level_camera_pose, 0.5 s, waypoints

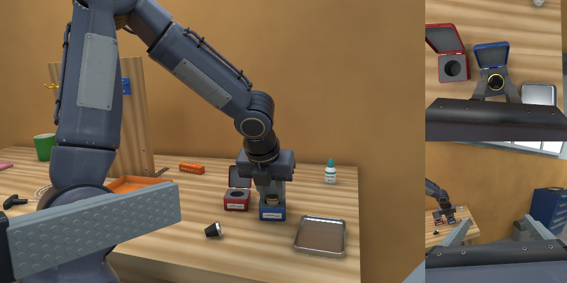R 6 66 106, 76 7 64, 65 -10 -76, 110. L 112 311 688, 19 89 41, 91 -1 -41, 31. Camera 363, -2 25 97, 100 7 0
R501516277576507564565490424110 L528578422519589541591499459031

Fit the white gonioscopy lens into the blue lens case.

L528578422519589541591499459044
